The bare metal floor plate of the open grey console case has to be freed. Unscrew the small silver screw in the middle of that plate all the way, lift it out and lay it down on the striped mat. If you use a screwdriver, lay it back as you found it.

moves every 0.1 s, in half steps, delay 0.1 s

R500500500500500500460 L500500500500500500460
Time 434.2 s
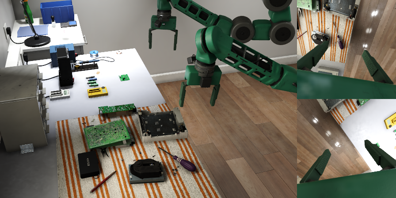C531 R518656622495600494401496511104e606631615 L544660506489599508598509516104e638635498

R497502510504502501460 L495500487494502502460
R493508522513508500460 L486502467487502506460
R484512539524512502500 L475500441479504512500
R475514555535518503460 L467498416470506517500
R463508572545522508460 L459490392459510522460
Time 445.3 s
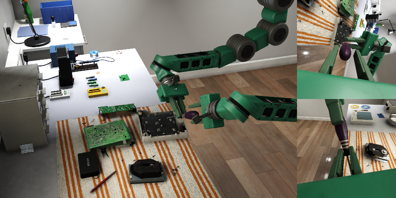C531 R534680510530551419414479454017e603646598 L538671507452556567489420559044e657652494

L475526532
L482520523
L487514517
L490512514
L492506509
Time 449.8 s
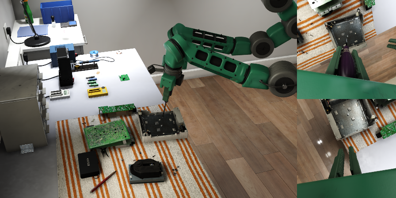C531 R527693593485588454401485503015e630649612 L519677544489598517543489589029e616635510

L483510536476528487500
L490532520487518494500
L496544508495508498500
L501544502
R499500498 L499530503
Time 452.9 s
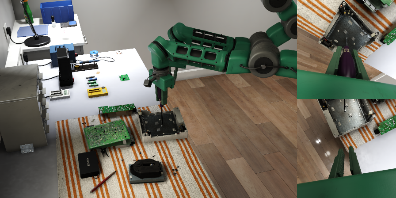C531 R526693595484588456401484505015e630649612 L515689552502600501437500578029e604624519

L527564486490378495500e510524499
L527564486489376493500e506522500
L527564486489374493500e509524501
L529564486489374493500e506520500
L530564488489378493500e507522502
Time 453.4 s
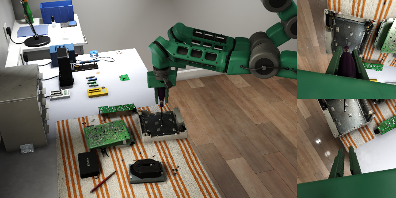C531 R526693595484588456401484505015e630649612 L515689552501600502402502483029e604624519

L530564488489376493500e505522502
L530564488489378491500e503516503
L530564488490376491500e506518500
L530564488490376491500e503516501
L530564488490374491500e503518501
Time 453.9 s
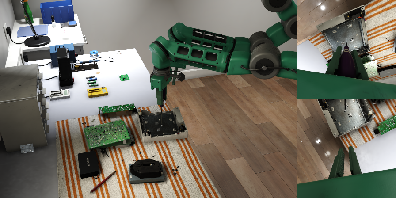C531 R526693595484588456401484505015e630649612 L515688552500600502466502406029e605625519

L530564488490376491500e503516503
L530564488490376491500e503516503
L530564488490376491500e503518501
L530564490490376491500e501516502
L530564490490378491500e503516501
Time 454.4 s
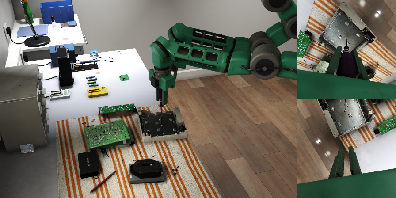C531 R526693595484588456401484505015e630649612 L515688552500600502566502425029e605625519

L530564490490378491500e503514501
L528562488492384490500e498510501
L522546490495424491500
L515530495496466495500
L509514497497492497500
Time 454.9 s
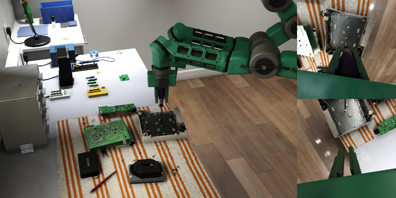C531 R526693595484588456401484505015e630649612 L514688552500600501600500509029e604624520

L504500499497498499500
L501494497
L499488498499508498500
L498488501500548500500
L500496500500590500500
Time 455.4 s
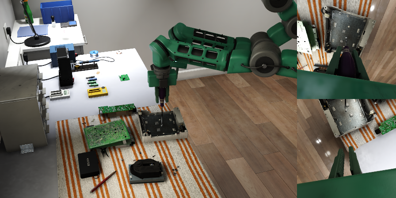C531 R527693595484588456401485505015e630649612 L515687552500600500599500511029e604623520

L502502499500614500500
L502502499502618499500
L500500500502620499500
L499500498500622500500
L499500498500622500500
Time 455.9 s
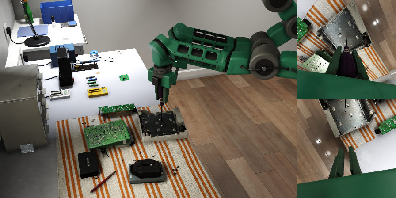C531 R527693595484588456401484505015e630649612 L515687552501600501569500428029e604626520

L502502499500622500500
L499502498500622500500
L499500498500620500500
L497500499500618500500
L500500500500620500500
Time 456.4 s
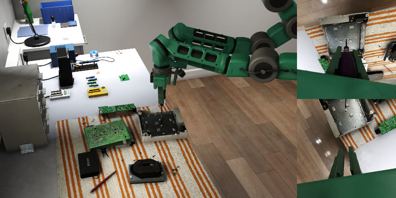C531 R527693595484588456401485505015e630649612 L515687552501600500470500405029e604629520

Re500498500 L500500500502622499500e500520500
L498498501503620501500
L497500499500620500500
L498498501500620500500
L499500503500620500500
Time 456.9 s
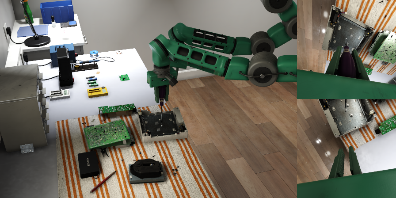C531 R527693595484588456401484505015e630649612 L515687551500600500402500479029e603632520

L498502501500622500500
L498500501500622500500
L498500501503622501500
L501500502503620501500
L500502500500620500500
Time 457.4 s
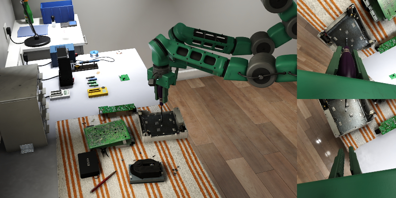C531 R527693595484588456401484505015e630649612 L514687552500600500434500575029e603634520

L501500502500622500500
L499500503500622500500
L501500502500620500500
L502500499500614500500
L500500500500574500500
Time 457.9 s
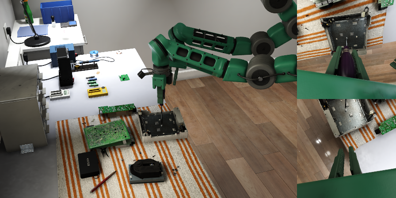C531 R527693595484588456401484505015e630649612 L514687552500600500533500594029e602635520

hold
hold
hold
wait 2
L501498502
L500500506
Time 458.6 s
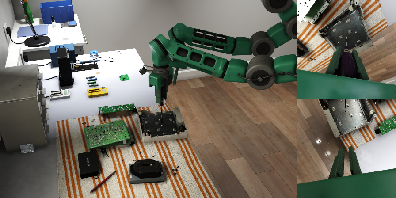C531 R527693595484588456401484505015e630649612 L514687552500600500561500579029e602636520

L500502506500502500500
L499508503
L503516497
L509524495499500498500
L513532495499500496500
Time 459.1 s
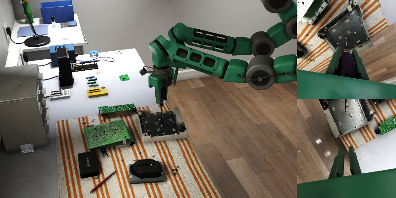C531 R527693595484588456401484505015e630649612 L515688553500600500562500579029e603636521

L519546494498500494500
L523556492497500492500
L526562491497492492500
L528564488496452493500
L528564488494408494500
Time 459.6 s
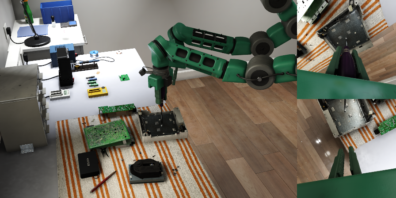C531 R526693595484588456401484505015e630649612 L514688553501600500558499581029e603636521

L527564486494382494500
L527564486494378494500
L526564485494378494500
L527564486491376492500
L529564486491376492500
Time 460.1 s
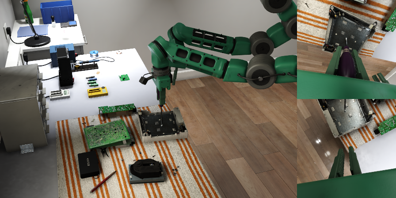C531 R526693595484588456401484505015e630649612 L514688552501600502464499593029e603635520

L531564485491376492500
L531564485491376492500
L531564485491376492500
L531564485490378491500
L533564486490378491500
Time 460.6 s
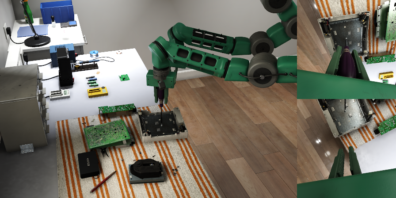C531 R526693595484588456401484505015e630649612 L514688552500600502401500514029e604633519

L533564486490376491500
L534564488489376491500
L534564488490376489500
L535564490490376489500
L535564490492376488500
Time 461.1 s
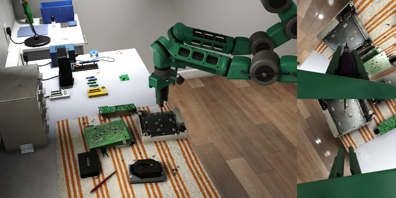C531 R526693595484588456401484505015e630649612 L515688551499600502439501421029e605631519

L535564492492376490500
L533564493492376488500
L532564493492376488500
L532564493494378487500
L532564493494376489500
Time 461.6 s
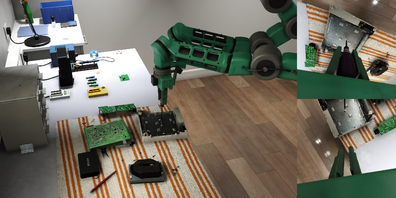C531 R526693595484588456401484505015e630649612 L515688552499600501539501408029e606626519

L530564494494378489500
L530564494494378489500
L528564495494376489500
L527560493495384491500
L521546495496424493500
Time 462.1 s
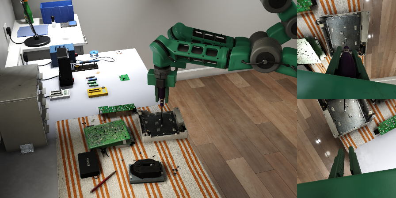C531 R526693595484588456401484505015e630649612 L515688553500600500599500488029e605619520

L514530497499466496500
L508514499
L503500501499498498500
L501494502
L500488500502508499500
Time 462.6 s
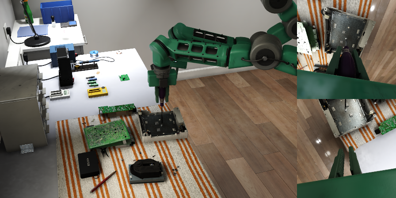C531 R527693595484588456401484505015e630649612 L515688553500600500599500512029e604616520

L499488498502546499500
L501496497500590500500
L504502499500616500500
L504502499500620500500
L503500497500620500500
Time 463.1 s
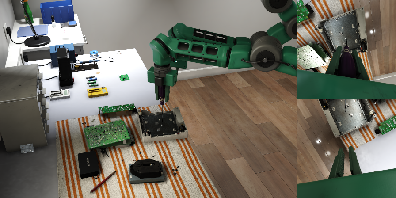C531 R527693595484588456401485505015e630649612 L516687553501600500588500452029e604618520

L501500496500620500500
L501502496502620499500
L501500496502620499500
L499500496500622500500
L499500496501622502500
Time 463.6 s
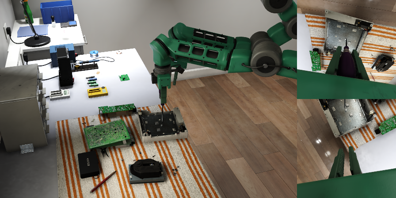C531 R527693595484588456401484505015e630649612 L516686552501600500502500400029e604623520

L497502497500620500500
L497502497500620500500
L495500498500622500500
L496500499502622499500
L496500501500620500500
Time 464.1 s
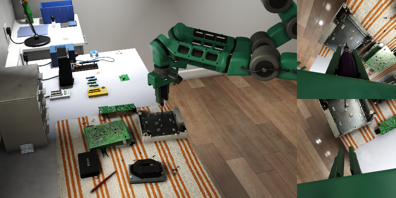C531 R527693595484588456401484505015e630649612 L515687551500600500414500449029e604626519

L496498501501620502500
L496500501501622502500
L496502501500622500500
L497500503500620500500
L498498505500622500500
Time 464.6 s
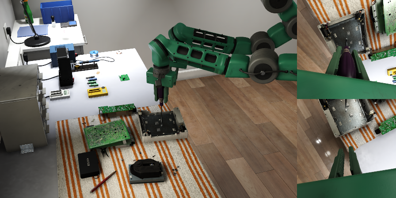C531 R527693595484588456401484505015e630649612 L514687551500600500414500550029e603629520

L499500504500620500500
L499500504500620500500
L499500504502620499500
L499498504502622499500
L501500502500622500500
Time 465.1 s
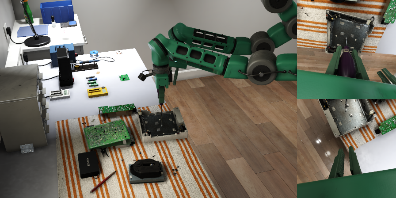C531 R527693595484588456401484505015e630649612 L514687553501600500501500600029e602631520

L503500503501614502500
L503500501500574500500
L502502499500530500500
hold
L500500500
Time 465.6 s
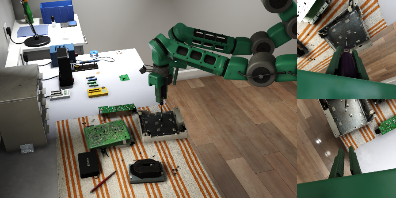C531 R527693595484588456401484505015e630649612 L514687553500600500562500579029e603633521

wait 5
L501500502
hold
hold
hold
L497502499
L499508498
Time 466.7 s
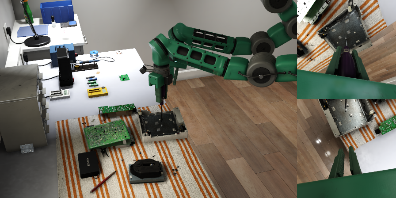C531 R527693595484588456401484505015e630649612 L515687553500600500561500579029e603633521

L503516497499500498500
L508524497
L511532496499500496500
L519546494498500494500
L523556492498500494500
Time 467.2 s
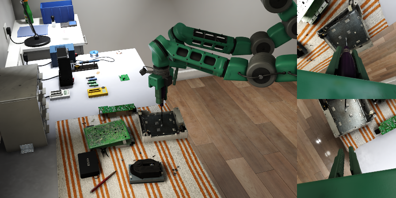C531 R526693595484588456401484505015e630649612 L514688553501600500562499579029e603633521

L526562491498492494500
L526564489496454493500
L526564489494410494500
L525564487494384494500
L525564485494376494500
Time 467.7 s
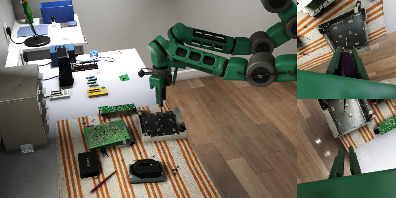C531 R526693595484588456401484505015e630649612 L514688553501600501536499593029e603633520

L525564485492376494500
L526564485490376495500
L526564485490376495500
L528564482490376495500
L528564482489378493500
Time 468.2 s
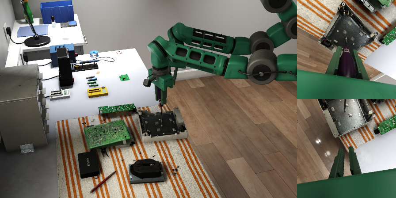C531 R526693595484588456401484505015e630649612 L514688552501600502436499577029e603630519

L530564483489378493500
L532564483489376493500e510516499
L533564485489376493500e508518499
L533562485489376491500
L533562486489378491500
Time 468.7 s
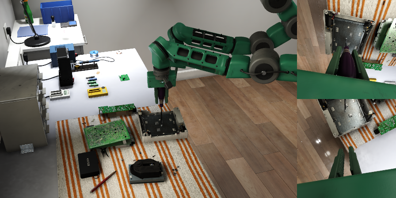C531 R526693595484588456401484505015e630649612 L515688551500600503402501482029e605629518

L534562488488376489500
L534562488488376489500
L534562488490378489500e505510502
L535562490490378491500e501518504
L533562491490376489500e501516504
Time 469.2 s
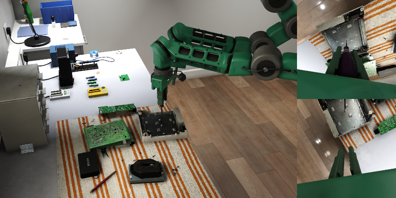C531 R526693595484588456401484505015e630649612 L515688551499600502467502406029e606626519

L531562492490376489500e499510504
L531562492492376488500e497508503
L531562492492376488500e499512503
L529562492492376490500e497510503
L527564493492378490500e497510503
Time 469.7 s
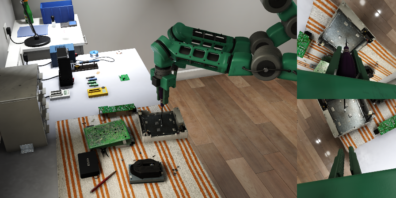C531 R526693595484588456401484505015e630649612 L516688552499600501566502425029e606626519

L527564493492376490500e497508503
L525560492494386489500e494508502
L519546494496424493500
L513530495498466494500
L508514497499490496500
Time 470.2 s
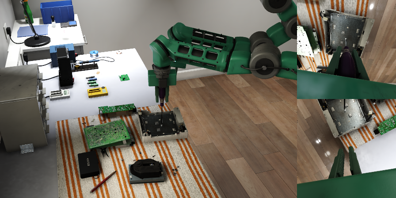C531 R526693595484588456401484505015e630649612 L515688553500600501600500508029e605625520

L502500499499498498500
L502494499
L502488499499508498500
L500488500500546500500
L502494499500590500500
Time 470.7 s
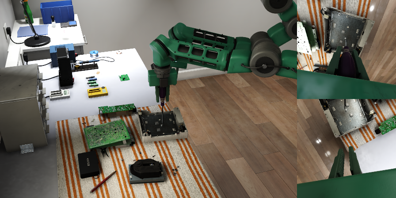C531 R527693595484588456401485505015e630649612 L516687553501600500599499511029e604623520

L503502497500614500500
L503502497500618500500
L501500496500620500500
L501500496502620499500
L501502496502622499500
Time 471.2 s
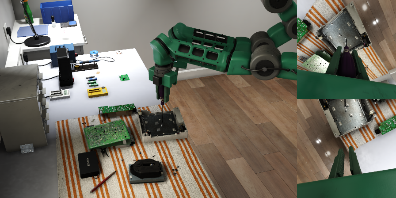C531 R527693595484588456401484505015e630649612 L516686552500600500569500428029e604626520

L500502494500620500500
L498502494500620500500
L497500497500622500500
L495500498501622502500
L496500499501622502500
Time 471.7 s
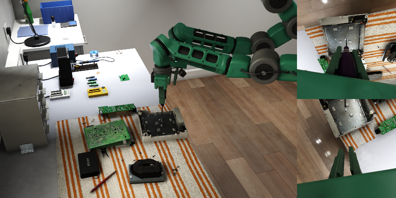C531 R527693595484588456401484505015e630649612 L516686551501600500471500404029e604630519

L495500498500622500500
Re500498500 L496500499500620500500e494512500
L494498500500620500500
L496500501500620500500
L495498504500622500500
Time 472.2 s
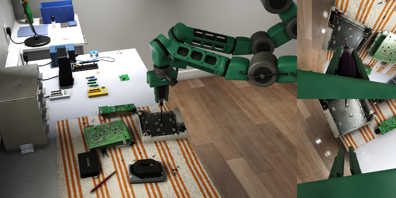C531 R527694595484588456401485505015e630649612 L515687551500600500402500478029e603633519

L497502503500622500500
L498500505502620499500
L499500504502620499500
L498500505500620500500
L499500504501620502500
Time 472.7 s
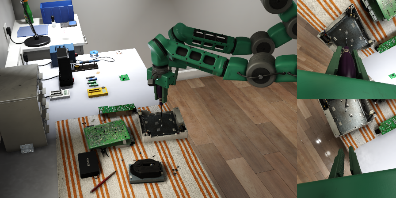C531 R527693595484588456401484505015e630648612 L514686552501600500434500575029e602633520

L499498504501622502500
L503500503500622500500
L503500503500620500500
L503500503500612500500
L501500502500572500500
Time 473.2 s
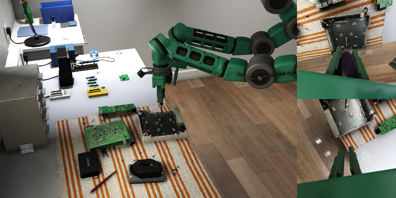C531 R527693595484588456401484505015e630649612 L514686553500600500533500594029e602635521

L501500502500532500500
hold
hold
hold
L498504501
L498508501
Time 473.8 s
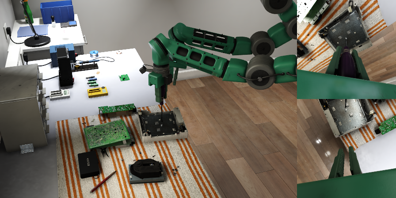C531 R527693595484588456401484505015e630649612 L514686553500600500561500579029e602636521

L502518499499500498500
L508524497
L513532494499500496500
L518546492498500494500
L524556490
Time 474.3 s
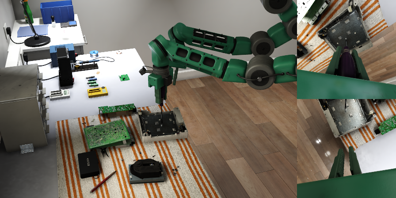C531 R526693595484588456401484505015e630648612 L514688553501600500561500579029e602636521

L526564491496492493500
L526564489496454493500
L525564487494410494500
L526564483494382494500
L526564483494378494500
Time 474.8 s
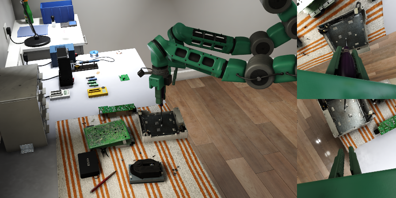C531 R526693595484588456401484505015e630648612 L514688553501600501536499593029e602635520

L526564483492376494500
L528564482490376495500
L530564483490376495500
L530564481489376493500
L530564483489376493500
